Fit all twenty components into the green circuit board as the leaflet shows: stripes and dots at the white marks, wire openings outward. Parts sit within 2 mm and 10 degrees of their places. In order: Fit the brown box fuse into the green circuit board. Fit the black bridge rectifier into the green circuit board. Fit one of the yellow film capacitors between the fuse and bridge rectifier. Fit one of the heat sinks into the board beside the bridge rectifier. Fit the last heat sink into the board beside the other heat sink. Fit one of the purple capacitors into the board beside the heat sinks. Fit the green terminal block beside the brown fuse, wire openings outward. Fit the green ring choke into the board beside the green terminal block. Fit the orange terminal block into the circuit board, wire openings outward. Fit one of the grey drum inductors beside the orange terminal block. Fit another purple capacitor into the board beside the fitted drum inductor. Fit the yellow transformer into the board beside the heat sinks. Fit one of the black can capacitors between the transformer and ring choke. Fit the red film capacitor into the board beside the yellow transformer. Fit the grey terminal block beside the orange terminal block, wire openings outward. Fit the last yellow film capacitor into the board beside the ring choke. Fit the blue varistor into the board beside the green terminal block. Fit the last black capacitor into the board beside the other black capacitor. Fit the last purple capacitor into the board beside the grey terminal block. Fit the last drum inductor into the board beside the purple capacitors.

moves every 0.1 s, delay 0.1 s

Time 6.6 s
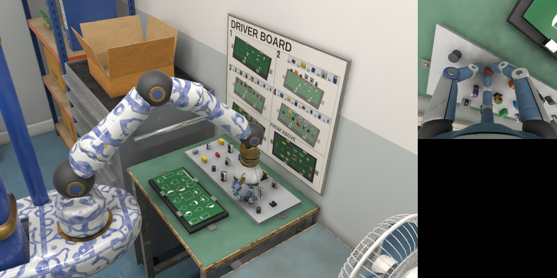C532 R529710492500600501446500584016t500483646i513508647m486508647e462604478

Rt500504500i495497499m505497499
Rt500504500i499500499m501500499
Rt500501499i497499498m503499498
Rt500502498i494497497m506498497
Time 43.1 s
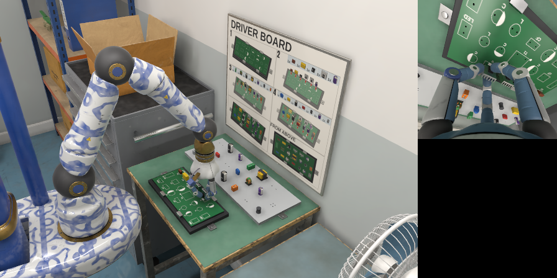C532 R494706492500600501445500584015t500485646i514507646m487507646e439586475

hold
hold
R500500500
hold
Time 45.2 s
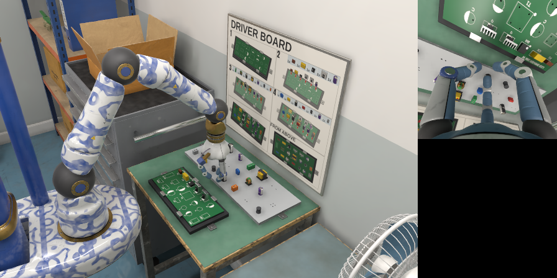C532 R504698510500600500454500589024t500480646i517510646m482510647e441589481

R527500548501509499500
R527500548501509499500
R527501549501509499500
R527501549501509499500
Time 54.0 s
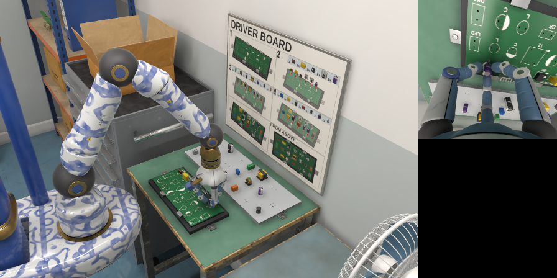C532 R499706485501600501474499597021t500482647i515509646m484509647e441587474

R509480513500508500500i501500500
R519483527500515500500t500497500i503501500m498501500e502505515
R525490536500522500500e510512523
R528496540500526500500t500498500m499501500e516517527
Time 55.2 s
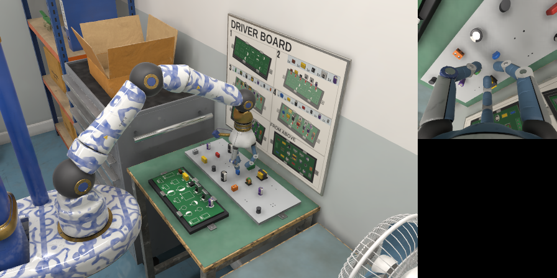C532 R527698525501600501567499575026t500479647i518510646m482510647e454608499

R518517525501517499500
R510519512501509500500
R504512504
R501504501501501499500
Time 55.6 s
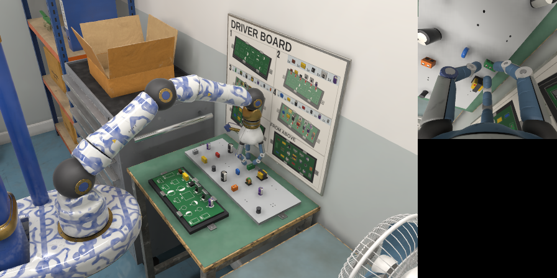C532 R535704537501600500583499555026t500479647i518510646m482510647e461622506

hold
hold
hold
hold
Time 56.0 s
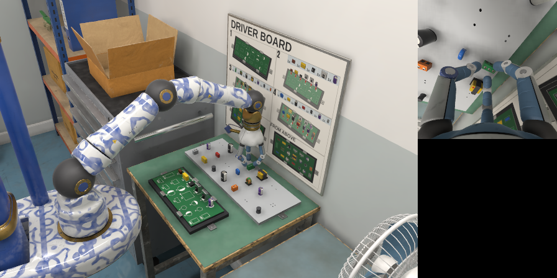C532 R535705537502600501584498554026t500479647i518510646m482510647e461622506

R501505499
R501510499499500500500
R501510500
R500508500t500503500i498499500m503498500
Rt500505500i496498500m505497500
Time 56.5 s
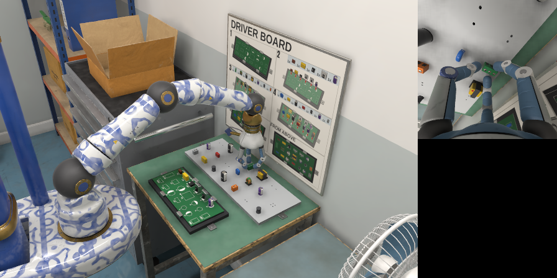C532 R535708537502600500584499554026t500479647i518510646m482510647e462624506

Rt500505500i496498500m505497500
Rt500505500i496498500m505497499
Rt500505500i496498500m505497499
R500500500t500501499i499500499m502499499
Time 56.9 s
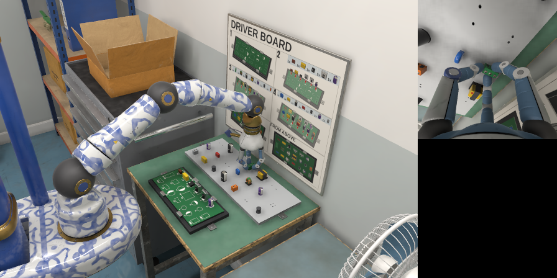C532 R535709537502600500584498554017t500484647i515509647m487508647e462624506

Rt500503498i495497497m505497497
hold
R500499500i496498498m505498498
R500495500m504499498
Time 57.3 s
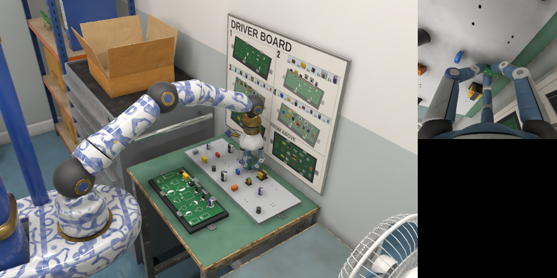C532 R535709537502600500584498554014t500485646i514508646m488507646e462624506

R499490500
R491483499
R481478497
R464480493e469462499
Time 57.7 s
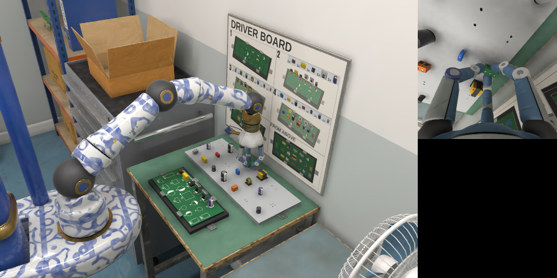C532 R534706537502600500584498554014t500485646i514508646m488507646e460621506

R449488491e460457498
R441495490e458459494
R439498489500500501500e459463490
R439499489
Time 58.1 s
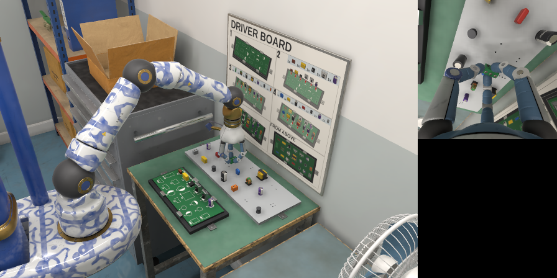C532 R515700533502600501584497554014t500485646i514508646m488507646e445604504

R439499489
R440500490
R440500490
R440499490
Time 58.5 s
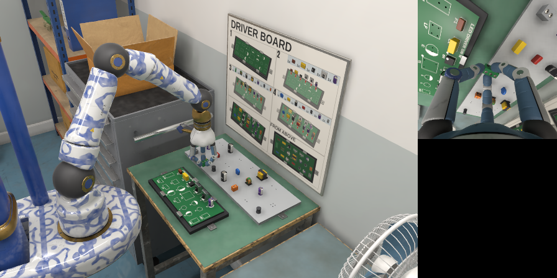C532 R489700529502600502584497554014t500485646i514508646m488507646e429591497

R441500489
R450504491
R462508493
R479511496
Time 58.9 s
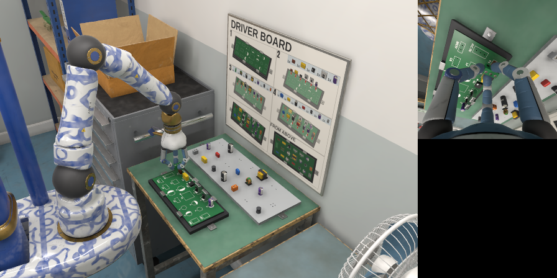C532 R465701525502600502584497554014t500485646i514508646m488507646e417583488

R492510499
R499506500
R500502500500500501500
hold
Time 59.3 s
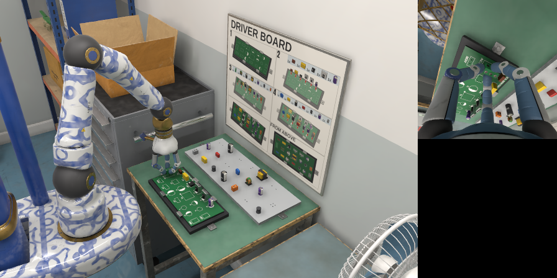C532 R460705524501600501584498554014t500485646i514508646m488507646e416583488

hold
R500501499500501500500
R500503498500502500500i495499498m504498499
R500504498
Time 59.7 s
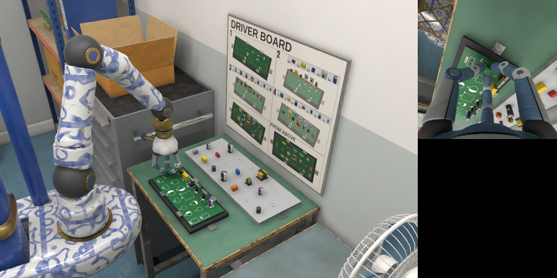C532 R460705524501600501584499554014t500485646i514508646m488507646e416583488

R500504499
R500504500
R500504500
hold
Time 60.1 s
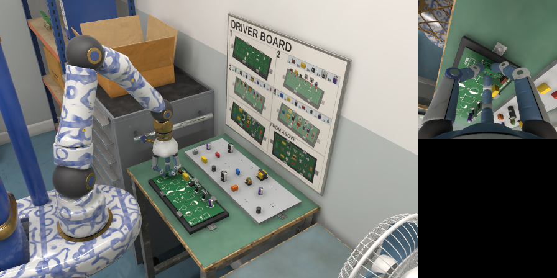C532 R460707524501600501585499553014t500486646i514509646m487507647e417584489

hold
hold
Rt500501500i498499499m502499499
Rt500499500i499500500m501500500
Ri501501500m499501500
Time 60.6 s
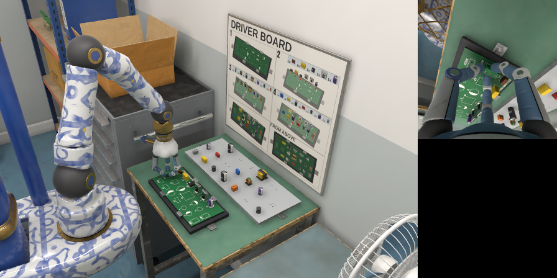C532 R460708524501600501585499553014t500486646i514509646m487507647e417584490

Rt500498500i501501500m498501500
Rt500498500i502501500m498501500
Rt500497500i503502500m497502500
hold
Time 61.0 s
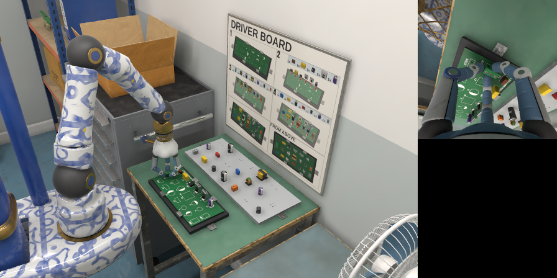C532 R460708524501600501585499553019t500483646i516510646m485508647e417584490

Rt500498500i501500500m497502500
Rt500498500
hold
R500495500
R502486500
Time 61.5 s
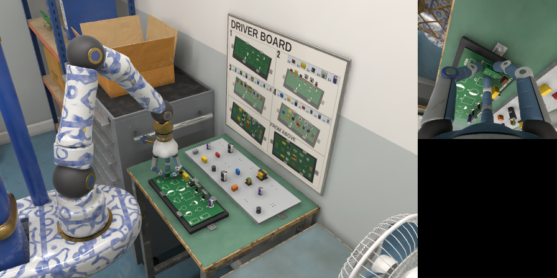C532 R460708524501600501585499553024t500480646i518510646m482510647e417584490

R512481499500494500500
R529483496500484500500
R544488495500475500500
R553495494500468500500e525510511
